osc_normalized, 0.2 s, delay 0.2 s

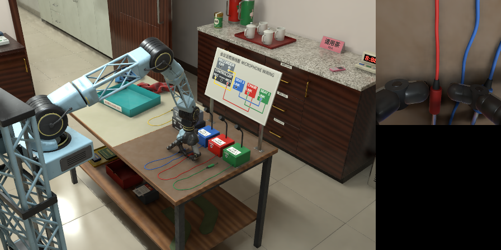R 783 -55 4, 1 3 -100, 5 100 3, 21, tips 0 -23 157, 30 122 159, 0 21 160, -30 122 159. Base. Camera -569 -1304 1280, 63 59 -51, 68 -73 0

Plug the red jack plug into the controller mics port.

[0.000, 0.000, 0.000, 0.000, 0.000, 0.000, 0.81, 0.000, 0.023, -0.001, 0.000, -0.008, 0.007, 0.000, -0.031, -0.002, 0.000, -0.008, 0.008, 0.000, 0.000, 0.000]
